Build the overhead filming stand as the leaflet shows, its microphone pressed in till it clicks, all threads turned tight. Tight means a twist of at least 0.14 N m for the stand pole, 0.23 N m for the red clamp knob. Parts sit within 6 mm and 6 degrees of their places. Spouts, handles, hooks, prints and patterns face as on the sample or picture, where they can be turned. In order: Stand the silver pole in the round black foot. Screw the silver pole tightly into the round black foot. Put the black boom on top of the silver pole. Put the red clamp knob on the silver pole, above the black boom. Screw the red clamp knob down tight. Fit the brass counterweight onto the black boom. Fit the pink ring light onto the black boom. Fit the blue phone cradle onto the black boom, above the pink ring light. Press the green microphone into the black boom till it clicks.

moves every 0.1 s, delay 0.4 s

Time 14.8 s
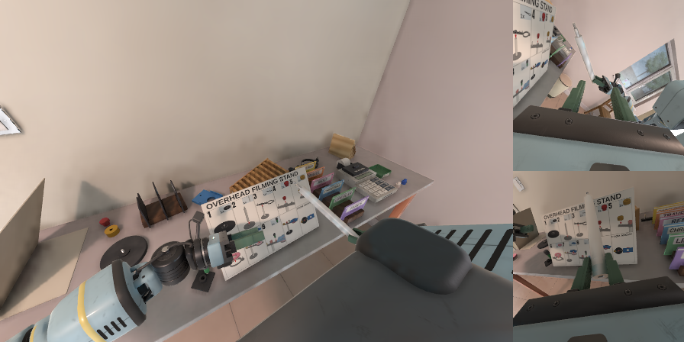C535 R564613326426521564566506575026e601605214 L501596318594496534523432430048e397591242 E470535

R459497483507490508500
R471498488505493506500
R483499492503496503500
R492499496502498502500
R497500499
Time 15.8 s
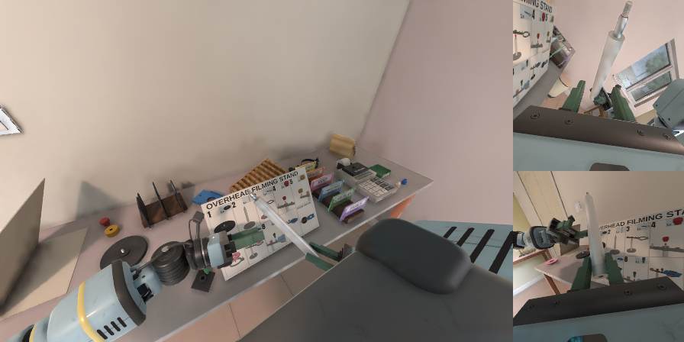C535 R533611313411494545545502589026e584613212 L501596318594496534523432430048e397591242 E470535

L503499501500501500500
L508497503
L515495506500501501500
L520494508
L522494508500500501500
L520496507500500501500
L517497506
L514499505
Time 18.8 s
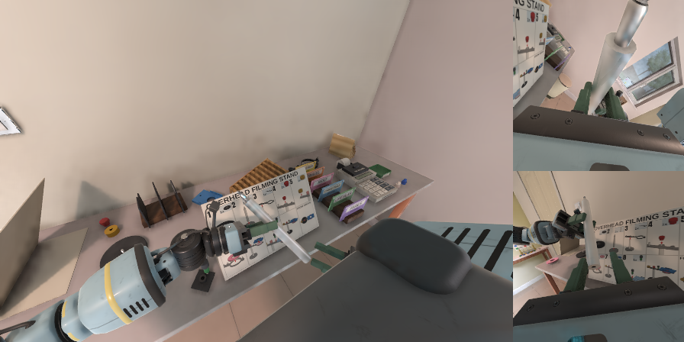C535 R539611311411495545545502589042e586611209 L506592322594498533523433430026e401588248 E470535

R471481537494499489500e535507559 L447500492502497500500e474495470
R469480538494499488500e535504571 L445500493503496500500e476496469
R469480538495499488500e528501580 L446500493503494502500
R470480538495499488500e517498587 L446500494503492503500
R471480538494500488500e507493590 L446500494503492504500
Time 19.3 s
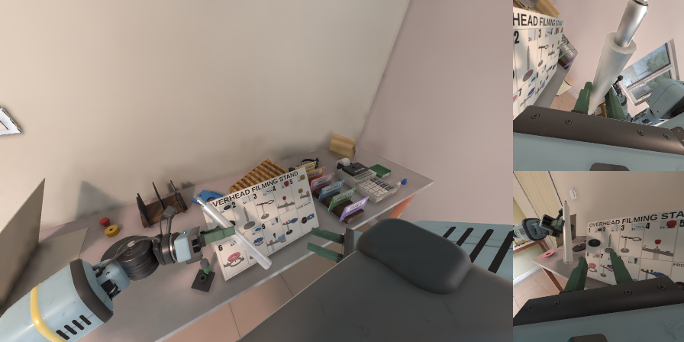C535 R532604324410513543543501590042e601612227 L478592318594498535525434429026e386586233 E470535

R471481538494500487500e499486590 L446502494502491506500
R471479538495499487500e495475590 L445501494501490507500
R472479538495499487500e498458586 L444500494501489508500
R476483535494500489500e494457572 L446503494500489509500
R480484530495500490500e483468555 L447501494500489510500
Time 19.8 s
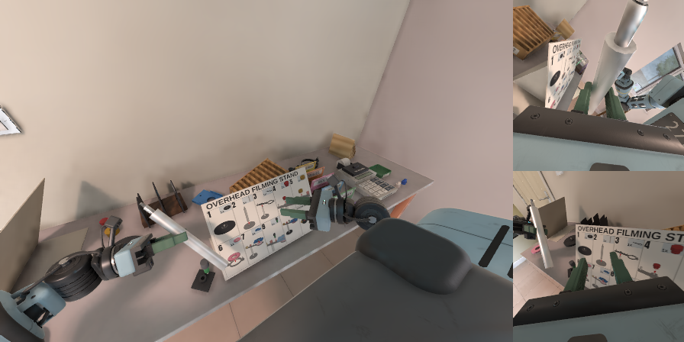C535 R516593344415537539542501591042e609610273 L449593314588502548539440430026e374581216 E470535

R484489522496500493500e480482538 L447503494499488511500
R489491514498500496500 L446501495498487512500
R495498506499500498500 L448504494497487512500
L449500494497486512500
R500500500 L450502494497486512500
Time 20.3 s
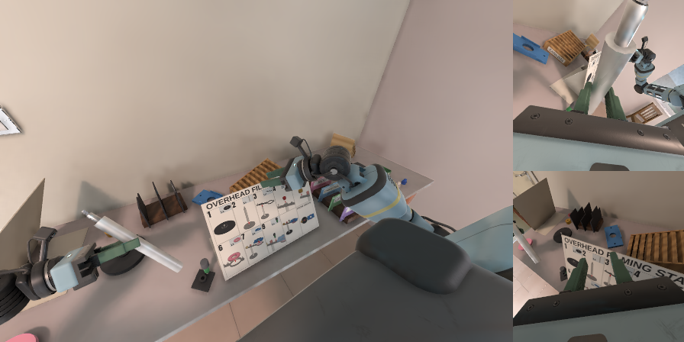C535 R504584361424555535541500591042e602592308 L419594311574516565563449441026e367572200 E470535

L451502495497486512500
L451502495496486512500
L453501494496486512500
L454502494496486513500
L456503494496486513500
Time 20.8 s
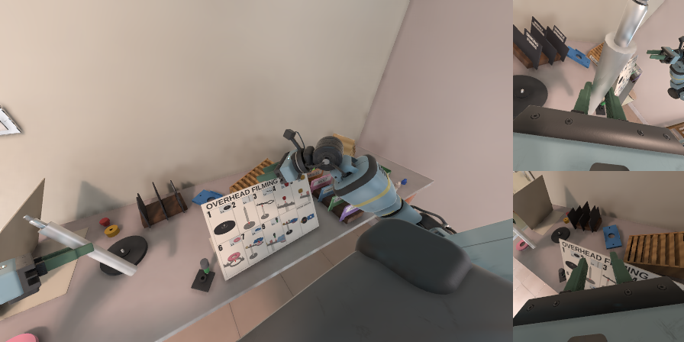C535 R502583363425557534541500591042e600591310 L392595308549535580585463463026e364561188 E470535

L464506496496487511500e499477498
L473510497497488510500e499476503
L480511497497490509500e500478506
R500500500 L488511498498492506500e500485506
L495509499499495504500e500492505
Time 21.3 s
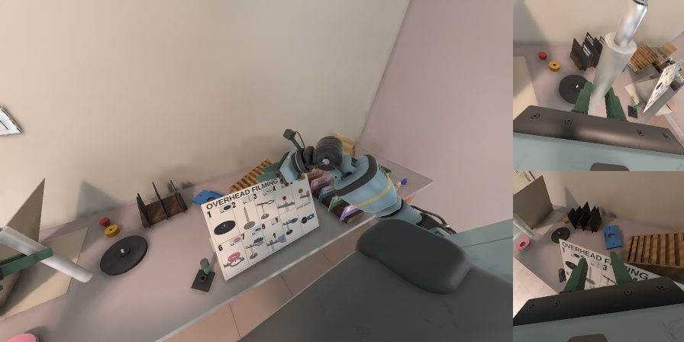C535 R502583363425557534541500591042e600591310 L369597305519549585598482489026e364550184 E470535

L499512499499496503500e500503503
L499508500499497503500e500511499
L497510499499496503500e500517497
L497511499499495504500
L497507500500495504500
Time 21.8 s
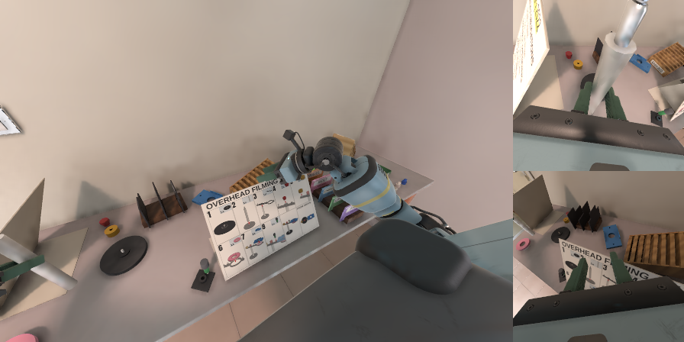C535 R502583363425557534541500591042e600592310 L363603304502552585600493502026e364544186 E470535

L498505500
L499502500500499501500
L500500500
hold
hold
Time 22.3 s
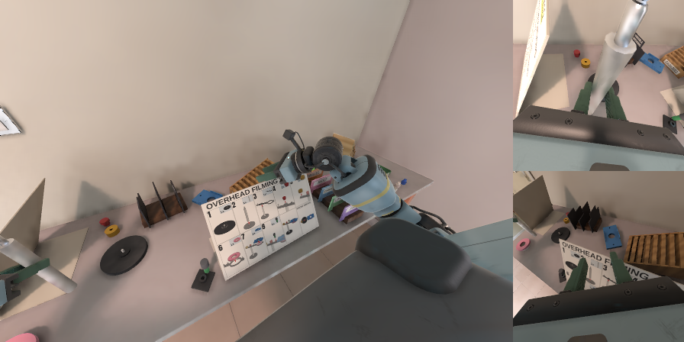C535 R502583363425557534541500591042e600592310 L361608304493554584600499509026e364552185 E470535

B501498501
B503495503
B506490505
B508486507
B510482509
B513478511
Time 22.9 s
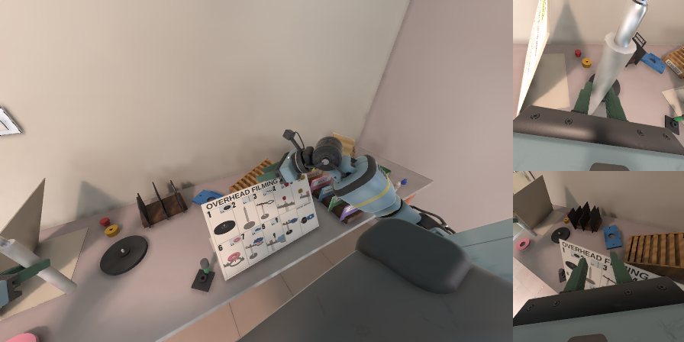C535 R502583363425557534541500591042e600592311 L361608304492554584600499510026e364553185 E470535

B515475513
B516472514
B518469516
B520467517
B521465518
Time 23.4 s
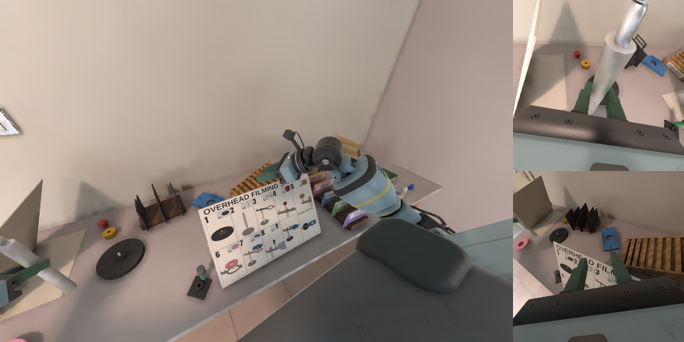C535 R502583363425557534541500591042e601592313 L361608304492553584600499510026e365553186 E470535

B521463518
B522462519
B523462520
B523462520
B522463519
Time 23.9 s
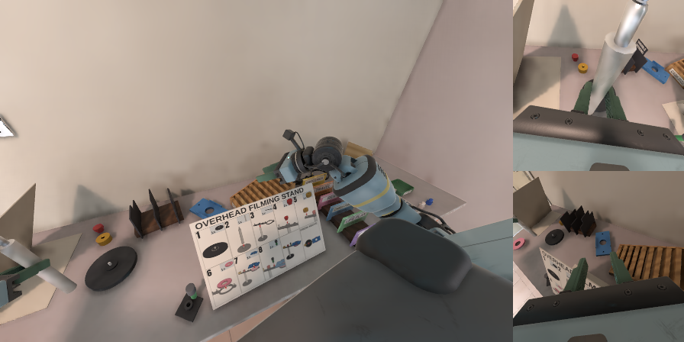C535 R502583363425557534541500591042e601592313 L361608304492554584600499510026e365553186 E470535

B521463519
B521464518
B520466517
B518469516
B517472515
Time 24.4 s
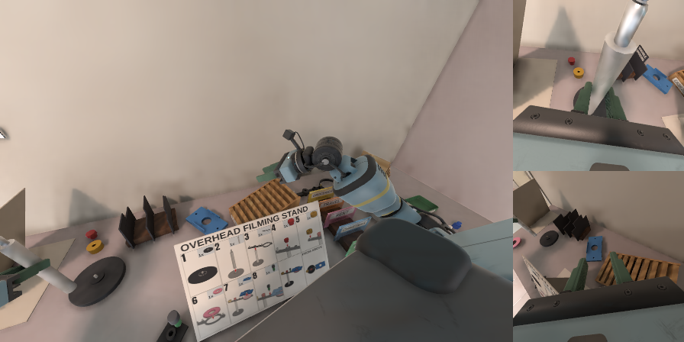C535 R502583363425557534541500591042e601592313 L361608304492554584600499510026e365553186 E470535

B515475513
B513477511
B511481509
B509485508
B506489506
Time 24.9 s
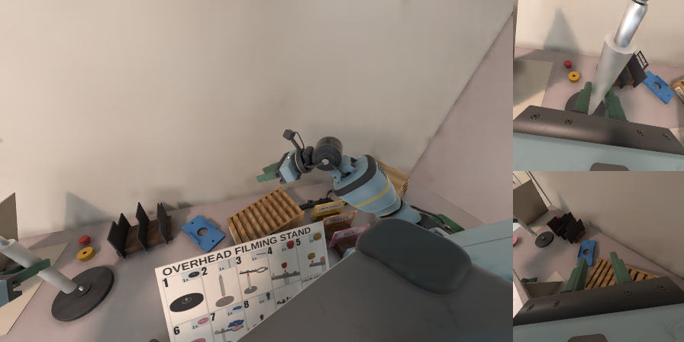C535 R502583363425557534541500591042e600592312 L361608304492554584600499510026e364553186 E470535

B503493503
hold
hold
hold
hold
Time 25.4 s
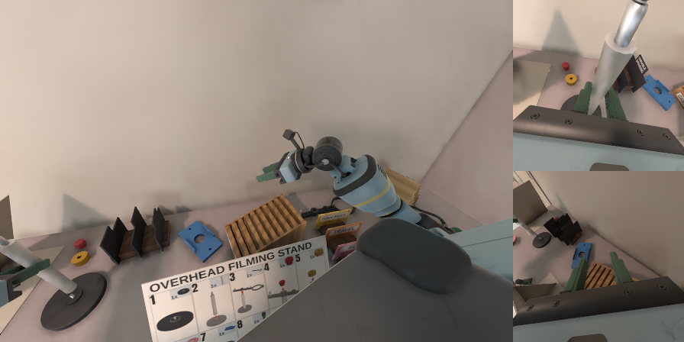C535 R502583363425557534541500591042e600592310 L361608304492554584600499510026e364553185 E470535

hold
hold
hold
hold
L500500500 E502500
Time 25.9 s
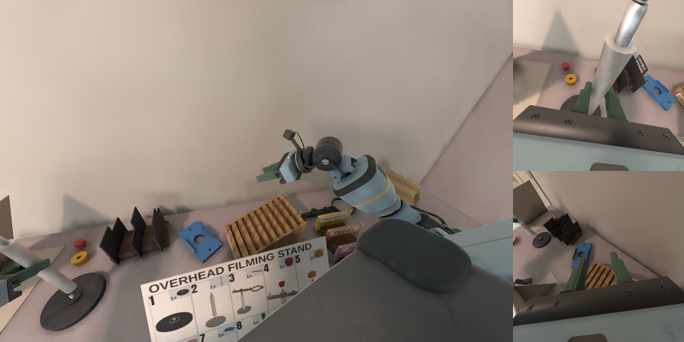C535 R502583363425557534541500591042e600592310 L361608304492554584600499510026e364553185 E470535

E518500
E545500
E579500
E611500
E634500
E646500
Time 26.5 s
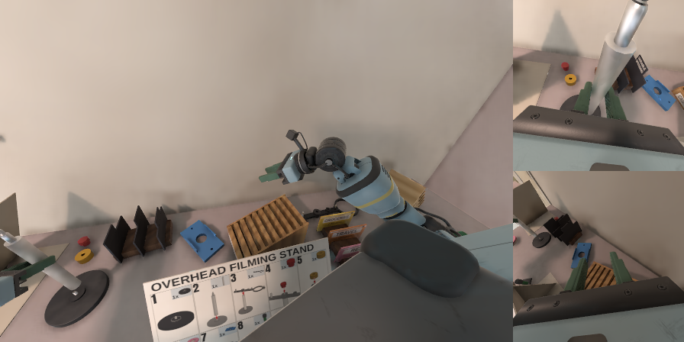C535 R511583363427557539547500588042e605592304 L367608313498554584600499503026e361553194 E473535

E646500
E633500
E609500
E576500
hold
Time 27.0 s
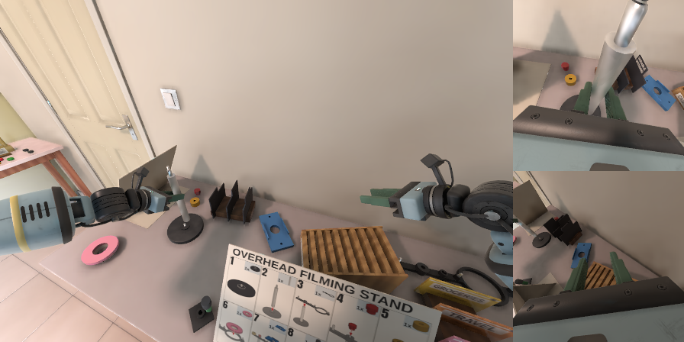C535 R586583332462557573589500546042e630592230 L438608372546554571584499446026e367553278 E508535

hold
hold
hold
hold
hold
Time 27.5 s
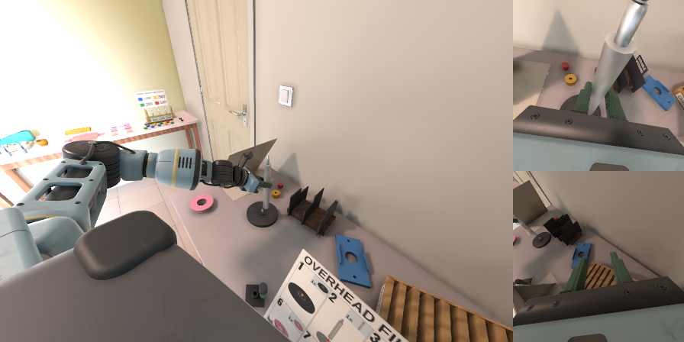C535 R624583280500557582600500500042e617592169 L512608384573554542550499413026e405553333 E535535

hold
L492498505500498500500
L483496510500495500500
L473493517500491500500
L466492521500489500500
L470493519500490500500
L479496513500493500500
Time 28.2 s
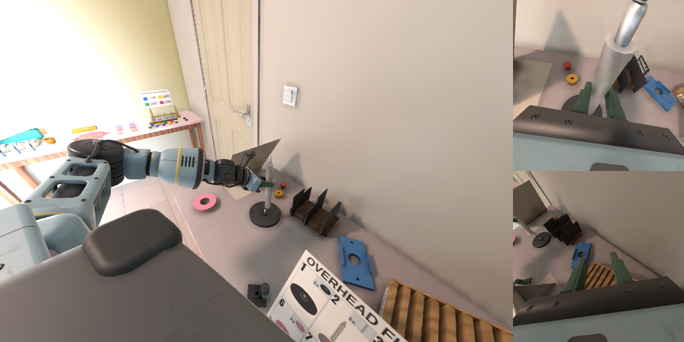C535 R625583279501557582600500499042e616592168 L511607386572554543552499414026e404552333 E536535

L490498507
L496498503501499500500
hold
hold
hold
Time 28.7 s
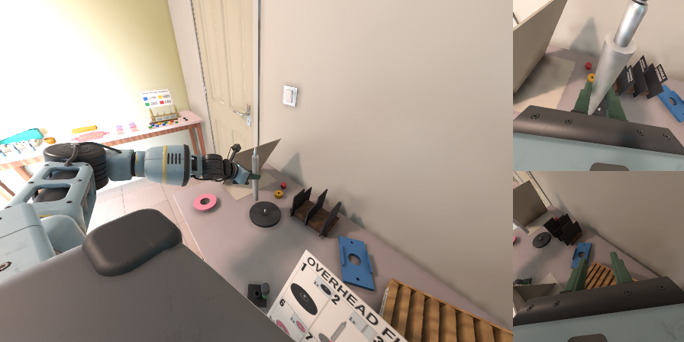C535 R625583279501557582600500499042e616592168 L498605394565554553563499423026e398552329 E536535

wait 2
L503503499
L506506498
L511510496
L515514494e512505507
L518516493
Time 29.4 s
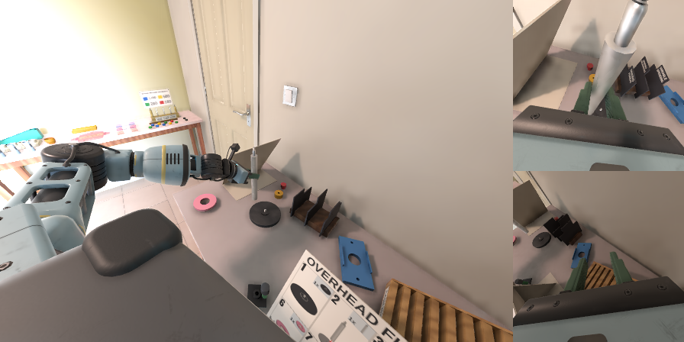C535 R625583279501557582600500499042e616592168 L498605394565553554564500423026e398553329 E536535

L518516494
L516517494
L514515495499500500500
L510511496
L505507498
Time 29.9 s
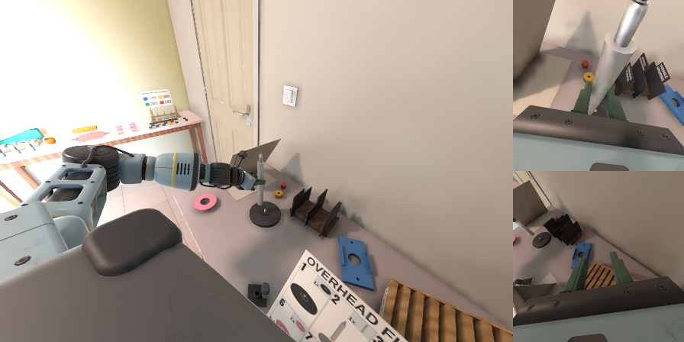C535 R625583279501557582600500499042e616592168 L506612391565553554564500423026e404557332 E536535

hold
hold
hold
hold
L500500500
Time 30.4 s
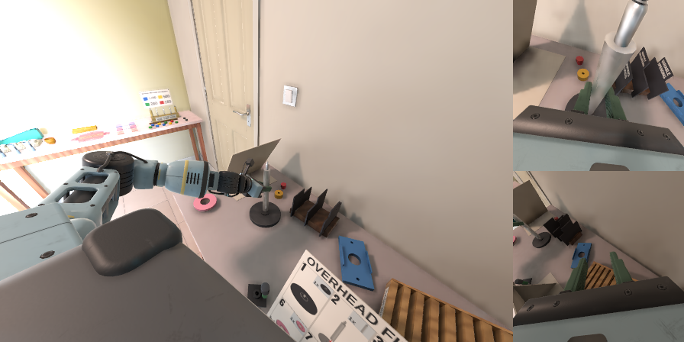C535 R625583279501557582600500499042e616592168 L511618390565554553564499423026e408560334 E536535

L500501500
L500502500
L500504500e499507499
L500505500e499508498
L500505500e499507498
L500503500e499506498
L500505499
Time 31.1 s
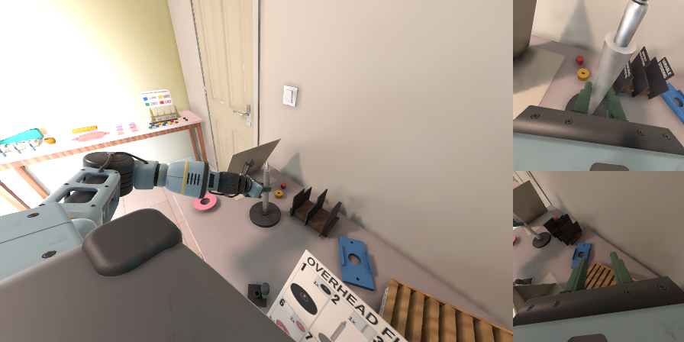C535 R625583279501557582600500499042e616592168 L511619390565554553564499423026e408561333 E536535

L500504499
L500506499
L500507499
L500500500
hold
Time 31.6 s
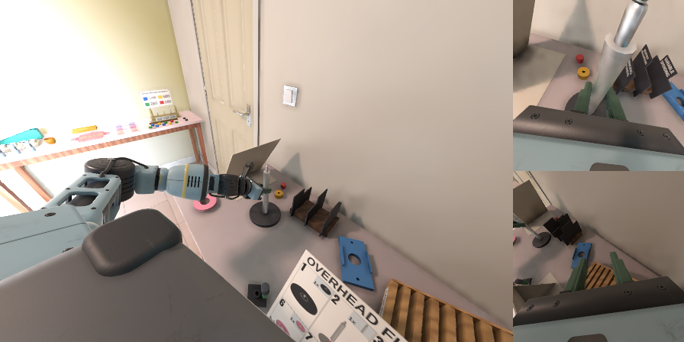C535 R625583279501557582600500499042e616592168 L511620390565554553564499423026e408564333 E536535

hold
hold
hold
hold
L500500499500500500515
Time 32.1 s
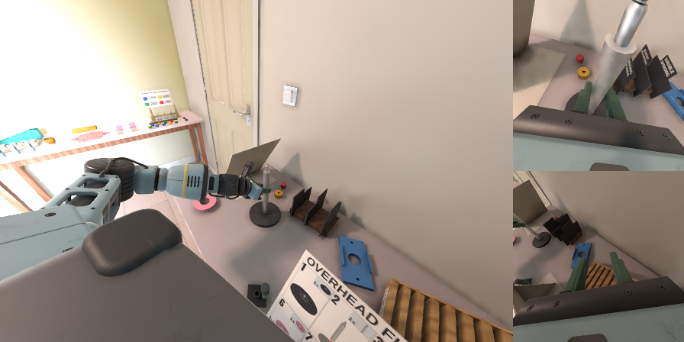C535 R625583279501557582600500499042e616592168 L510620390565554553564499423026e407564333 E536535

hold
hold
L500500500
hold
L500498501499500502500
L500494501498500504500
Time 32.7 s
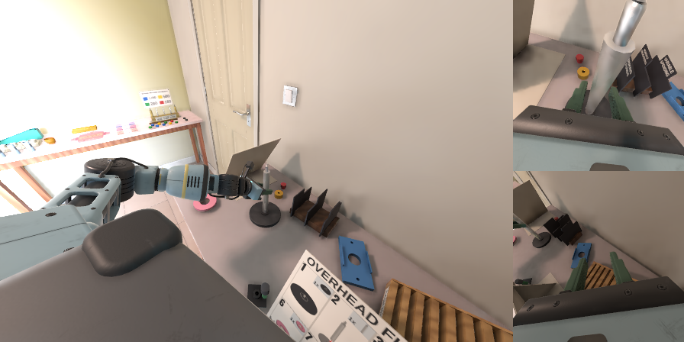C535 R625583279501557582600500499042e616592168 L510620390565554553564499423041e407564333 E536535

L501486501495500507500
L500481500492500510500
L500477500490500512500
L500477499488500514500
L500480499488500515500
L499485499488500515500
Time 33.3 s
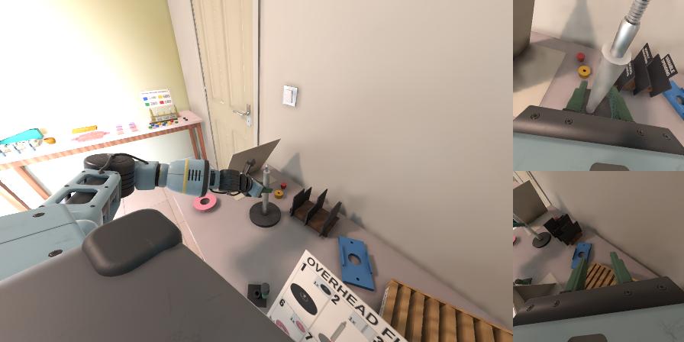C535 R625583279501557582600500499042e616592168 L511616390561561550564500423041e410558335 E536535

L499491499487500515500
L500493499487500515500
L500496499488499515500e530488508
L499496499488499515500e532488507
L499496499488500515500
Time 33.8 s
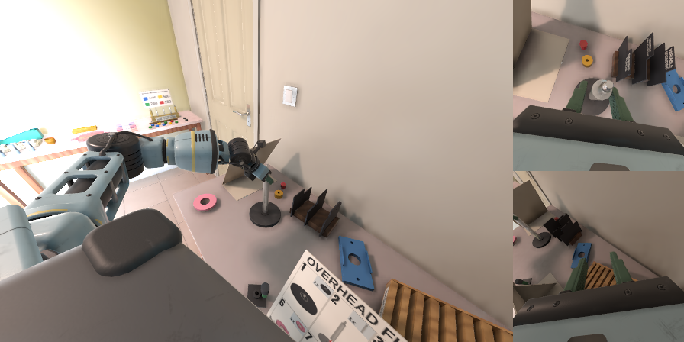C535 R625583279501557582600500499042e616592168 L510606389542584535564500423041e419548339 E536535

L499496499488500514500
L499497499489500513500
L499497499491500512500
L499497499493500509500
L499498499495498506500
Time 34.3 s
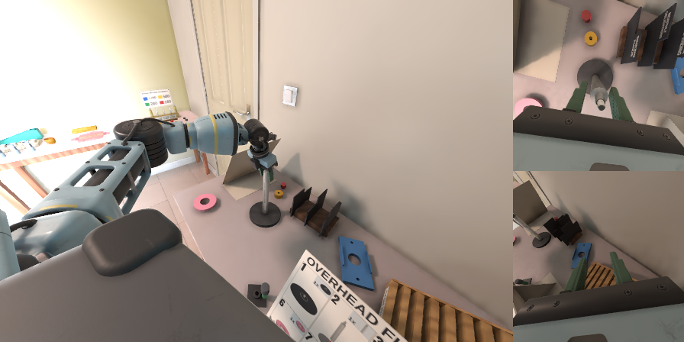C535 R625583279501557582600500499042e616592168 L510604389517598514564500423041e436543343 E536535

L499499500498482503500
L500500500500464501500
L500500501500454500500
L500500500500453500500
L500501500500453500500
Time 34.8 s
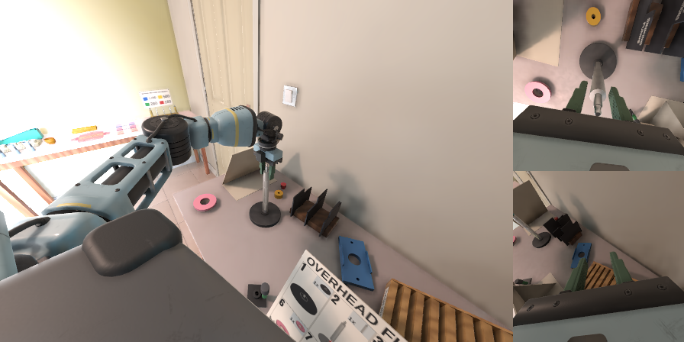C535 R625583279501557582600500499042e616592168 L509602388500600500567500425041e447542343 E536535

L500500500501452500500e500495499
L500500500500452500500
L500499500500452500500
L499502500500452500500
L500500500500453500500
